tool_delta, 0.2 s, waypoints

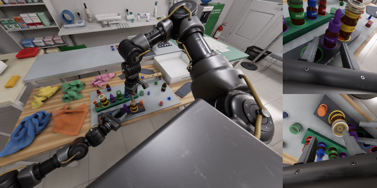R -48 476 377, 0 100 0, -35 0 -94, 56. L -131 574 303, 50 31 81, 85 0 -52, 48. Base. Head -36 51. Camera 636, 0 78 63, 100 0 0

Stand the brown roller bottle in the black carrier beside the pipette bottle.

R536447500500500530500 L496491467500500500499 B500500500
